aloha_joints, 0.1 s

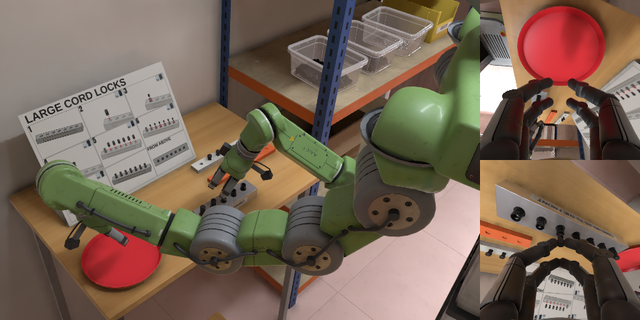R joints -29 3 25 96 132 123 56, 531 25 79, 41 13 -90, -30 95 0, 8, tips 18 -10 146, 18 14 146, -18 4 146, -18 -6 146. L joints 23 35 23 50 143 154 -74, 607 303 104, 3 -45 -89, 100 7 0, 21, tips 18 19 146, 18 -19 146, -18 -18 146, -18 19 147. Torso joints 675. Base. Camera -24 780 943, 42 -64 -64, -81 -58 4
[0.399, 0.619, 0.398, 0.880, 2.500, 2.685, -1.283, 0.17, 0.018, 0.019, 0.146, 0.018, -0.019, 0.146, -0.018, -0.018, 0.146, -0.018, 0.019, 0.147, -0.501, 0.056, 0.444, 1.674, 2.307, 2.151, 0.982, 0.06, 0.018, -0.010, 0.146, 0.018, 0.014, 0.146, -0.018, 0.004, 0.146, -0.018, -0.006, 0.146, 0.675, 0.000, 0.000, 0.000]

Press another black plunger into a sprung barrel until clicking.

[0.399, 0.619, 0.398, 0.880, 2.500, 2.685, -1.283, 0.17, 0.018, 0.019, 0.146, 0.018, -0.019, 0.146, -0.018, -0.018, 0.147, -0.018, 0.019, 0.147, -0.495, 0.053, 0.426, 1.676, 2.340, 2.116, 0.999, 0.00, 0.018, 0.006, 0.138, 0.018, -0.010, 0.134, -0.018, -0.018, 0.132, -0.018, 0.016, 0.133, 0.675, 0.000, 0.000, 0.000]
